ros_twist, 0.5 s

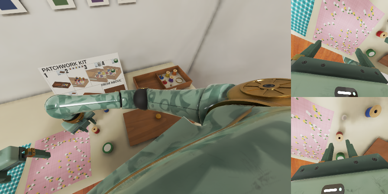R 427 91 97, 1 0 -100, 33 -95 0, 39. L 372 304 159, 0 0 -100, 0 -100 0, 110. Base. Head -36 54. Camera 123 -42 590, 47 -34 -81, -59 -81 0

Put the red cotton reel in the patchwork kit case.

right_twist: {linear: {x: 0.002, y: -0.001, z: -0.089}, angular: {x: 0.00, y: 0.00, z: 0.00}}
right_gripper: {position: 0.056}
left_twist: {linear: {x: 0.000, y: 0.000, z: 0.000}, angular: {x: 0.00, y: 0.00, z: 0.00}}
left_gripper: {position: 0.110}
cmd_vel: {linear: {x: 0.000, y: 0.000}, angular: {z: 0.000}}
head: {pan: 0.00, tilt: 0.00}
